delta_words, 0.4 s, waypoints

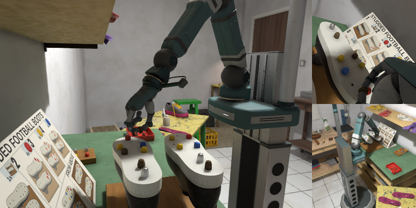R -46 207 631, 0 100 0, -76 0 -66, 3, tips 18 33 107, 18 60 109, 6 44 64. Base. Camera 409, 0 19 98, 100 -1 0

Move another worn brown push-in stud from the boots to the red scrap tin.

R left 3 away 98 cw 9 close 3t503523485i505476482m500502499 B500500501
